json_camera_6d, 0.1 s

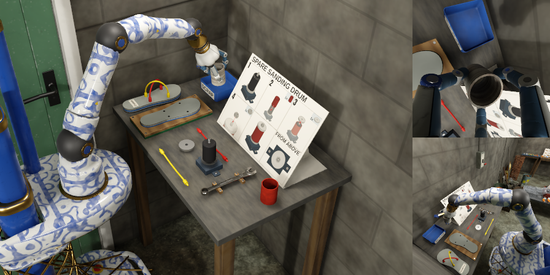R 44 -247 1960, 38 48 79, 89 5 -45, 51, tips 0 -33 146, 28 17 146, -31 18 147. Base. Camera 1248, 0 -77 -64
{"arm": {"position": [0.044, -0.247, 1.960], "rotation": [0.259, -0.876, 0.408, 0.890, 0.052, -0.453], "gripper": 0.051, "thumb": [0.000, -0.033, 0.146], "index": [0.028, 0.017, 0.146], "middle": [-0.031, 0.018, 0.147]}, "base": [0.000, 0.000, 0.000]}

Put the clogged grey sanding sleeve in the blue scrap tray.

{"arm": {"position": [0.050, -0.282, 2.012], "rotation": [0.193, -0.893, 0.406, 0.913, 0.011, -0.409], "gripper": 0.036, "thumb": [0.000, -0.025, 0.144], "index": [0.021, 0.013, 0.144], "middle": [-0.020, 0.008, 0.143]}, "base": [0.000, 0.000, 0.000]}
